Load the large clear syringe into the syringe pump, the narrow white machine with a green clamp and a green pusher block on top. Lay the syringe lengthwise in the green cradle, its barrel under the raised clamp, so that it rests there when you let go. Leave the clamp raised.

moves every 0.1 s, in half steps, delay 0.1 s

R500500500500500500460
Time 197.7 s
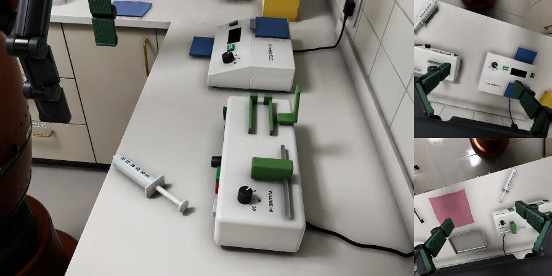C541 R466551336500600500512500599138e392519303 L506557452500600500512500599138e427518484

R504512510500506502460e512506498
R510534526500514506460e530518496
R518562548502520510500e550530496
R524588564502524512500
R527606574504524514500
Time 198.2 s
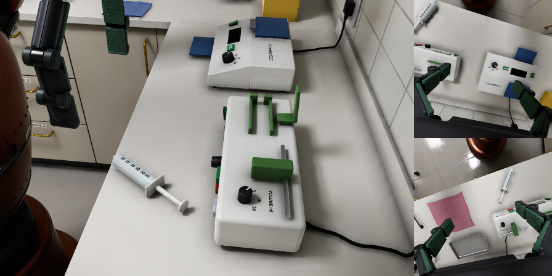C541 R468560342496600500521501598134e399522303 L506557452500600500512500599138e427518484

R527614576506526512460 L498498502
R527620574506526512460e552524516
R525624570506526512460e550526516
R523626566506526512463e550528516
R522630560506526510500e552534512
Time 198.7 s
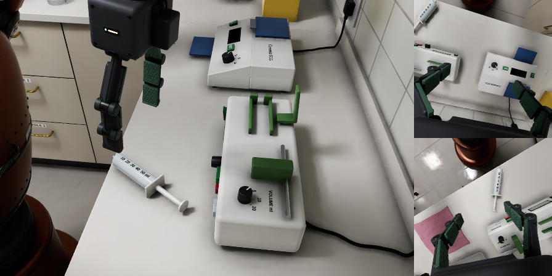C541 R474584357487599505539501592091e410528306 L506557452500600500512500599138e427518484

R520632552508526510500e548538506
R516634544508526510500e546542502
R514630534508526510500e542544496
R510622526508526510500e538544494
R506602516510526510500e528540486
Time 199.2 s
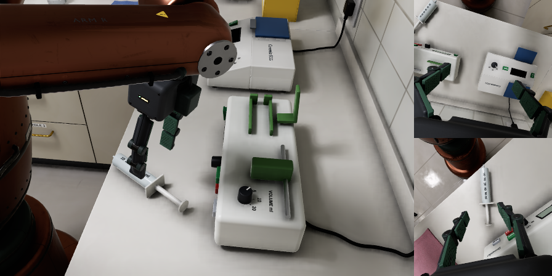C541 R477611366480597512555501583072e420536308 L506557452500600500512500599138e427518484

R500578508510526508500
R500550504508522506500
R498526502
hold
hold
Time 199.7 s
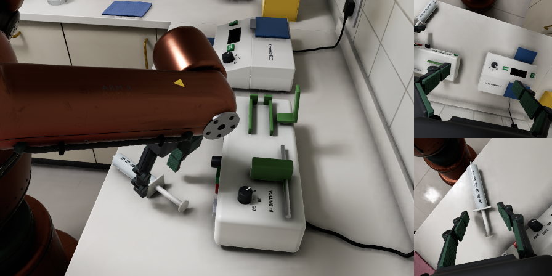C541 R478622367478596519566500575072e422541305 L506557452500600500512500599138e427518484

R500498500500500500500
hold
hold
R496522500
R492542500
R490552500e512530484
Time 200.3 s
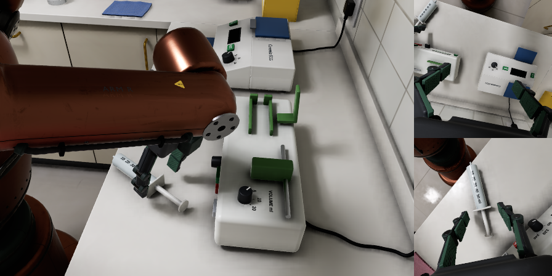C541 R477623367478596519566500575072e423542305 L506557452500600500512500599138e427518484

R494542500e514534484
R498524500e508522488
Re504512494
L498498500
R498502500500500500490
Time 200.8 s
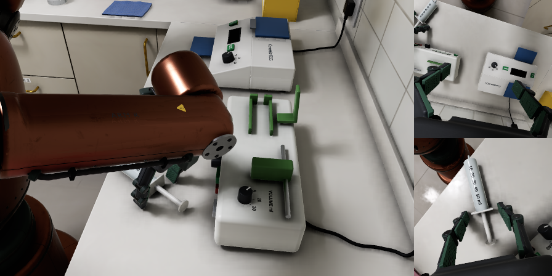C541 R477630367478596519566500575072e424546302 L506557452500600500512500599138e427518484

R498502500500500500490
R498502500500500500490
R500502502500500500469
R500504502
hold
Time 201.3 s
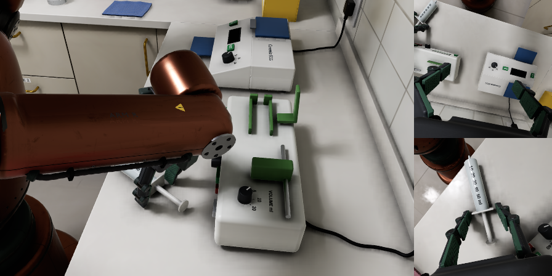C541 R477630367478596519566500575060e424546302 L506557452500600500512500599138e427518484

hold
hold
hold
hold
hold
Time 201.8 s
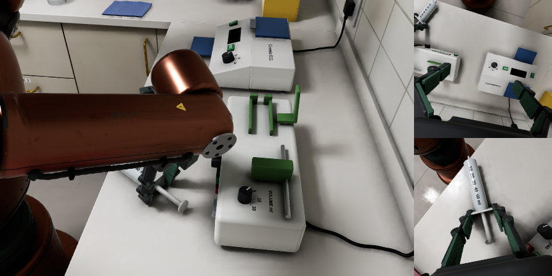C541 R477629367478596519566500575047e424546302 L506557452500600500512500599138e427518484

hold
R500486500
R504462500
R514430504500504500500
R524408506500510500500e492470520
R538402510500522500500e496468530
R550406514498532500500e500470536
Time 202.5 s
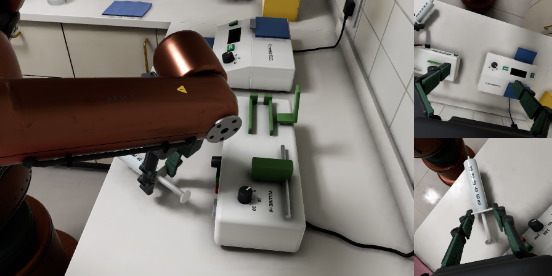C541 R479619368479596520568500573047e423542305 L506557452500600500512500599138e427518484

R562414516498542500500e506476540
R572420519498546498500e516482546
R580428521498550498500e520488550
R584434523498550498500e526494556
R590442523498552498500e530500562
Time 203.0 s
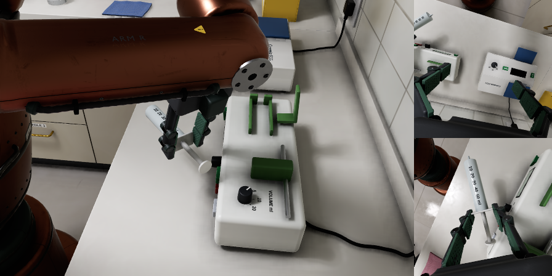C541 R493602371485596524587501549047e426539315 L506557452500600500512500599138e427518484

R592446523498552498500e538514562
R594450525500552498500e545526566
R596454525500552498500
R594460523498550498500
R588464521498550498500
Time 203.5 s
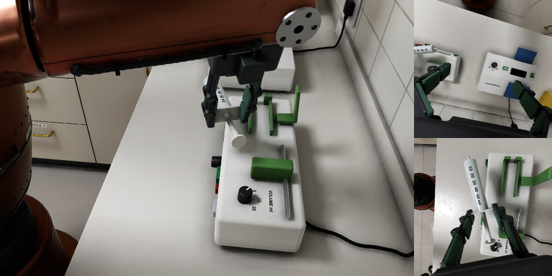C541 R512591376495596527599501515047e436544330 L506557452500600500512500599138e427518484

R574470519498542498500
R556476514498534498500
R534484508
hold
R504496502500504500500
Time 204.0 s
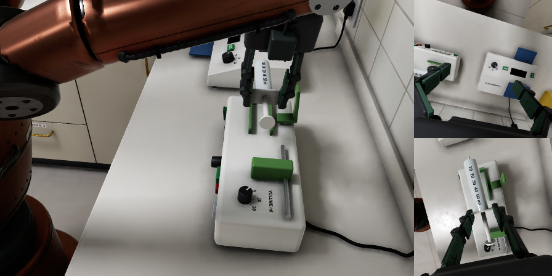C541 R525586379502596526599500489047e444554344 L506557452500600500512500599138e427518484

hold
hold
hold
R500514502494498500500
R502530504488498500500
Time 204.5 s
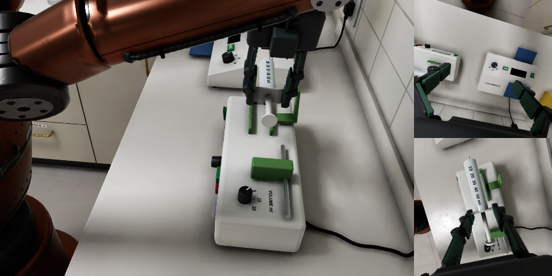C541 R525586380503597526599501488047e444555345 L506557452500600500512500599138e427518484

R502548506484498500500
R502558504482500500500
R500560504486500500500
R500556504490500500500
R500548506
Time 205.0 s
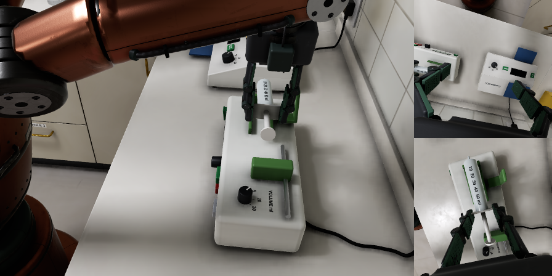C541 R526597381502599516599500489047e443553345 L506557452500600500512500599138e427518484

R500542508500500500500
R500538506508500498500
R498536502516500498500
R498534502522500496500
R498530500522500498500 L500500500
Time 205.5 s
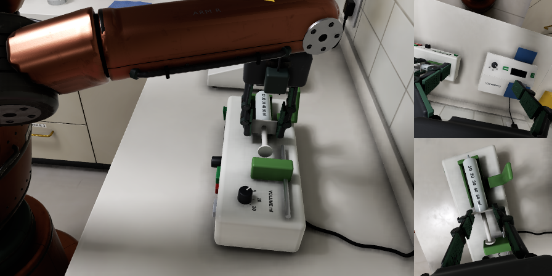C541 R526606381503598522599499489047e442553337 L506557452500600500512500599138e427518484

R498520502516500498500
hold
R500502502
hold
hold
R498500502496500500500
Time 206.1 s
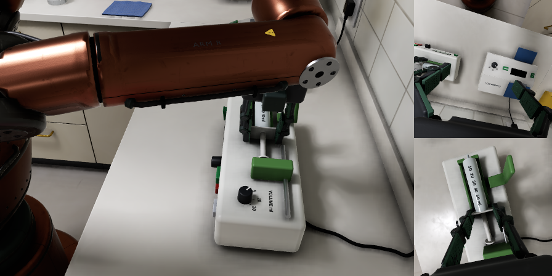C541 R526608381504596528599499489047e442553332 L506557452500600500512500599138e427518484

R498500502492500502515
R498500502490500502500
hold
L498498502
R498494498500500500513 L498498500
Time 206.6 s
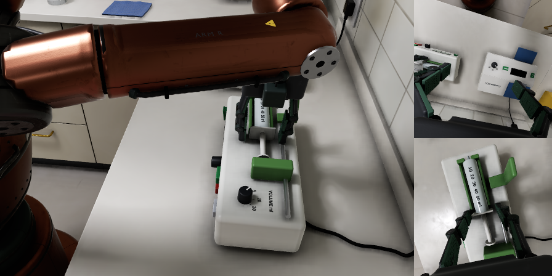C541 R526608381503597524599500489062e442553335 L506557452500600500512500599138e427518484

R498480500
R496456502500500500540
R490422502500500500540
R478394502500500500540
R458380506500500500540
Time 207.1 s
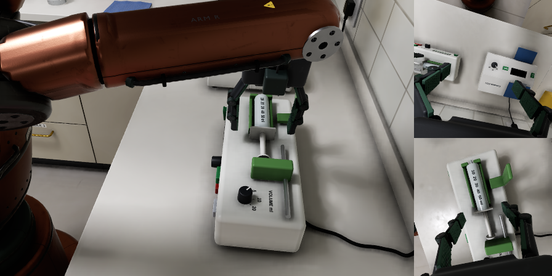C541 R524598381503597524599500489099e441551337 L506557452500600500512500599138e427518484

R438384508500500500539
R428408507
R428434507
R448464506
hold
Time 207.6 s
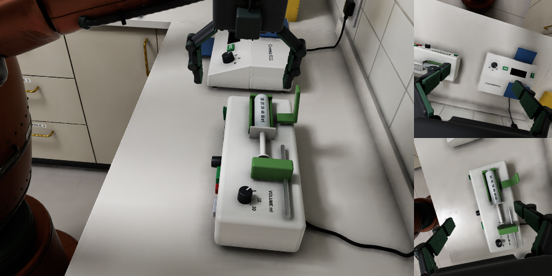C541 R512580383504597524599499489138e432538332 L506557452500600500512500599138e427518484

L500500500
hold
hold
hold
hold
R500498500
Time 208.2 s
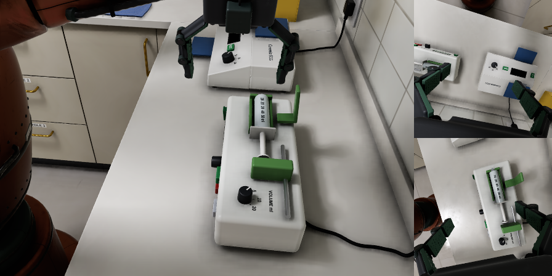C541 R511580383503597524599500489138e432537332 L506557452500600500512500599138e427518484

hold
hold
hold
hold
hold
hold
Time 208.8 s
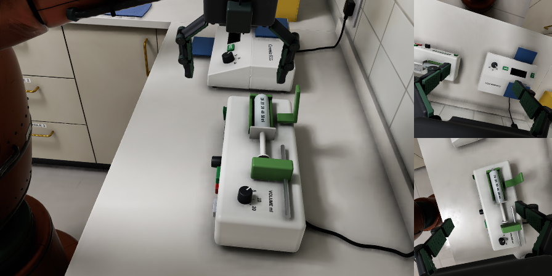C541 R511579383503597524599500489138e432537332 L506557452500600500512500599138e427518484

hold
hold
hold
hold
hold
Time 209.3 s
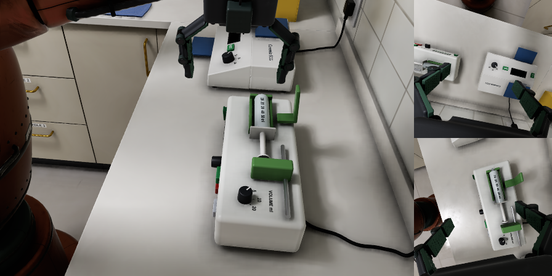C541 R511579383503597524599500489138e432537332 L506557452500600500512500599138e427518484

done
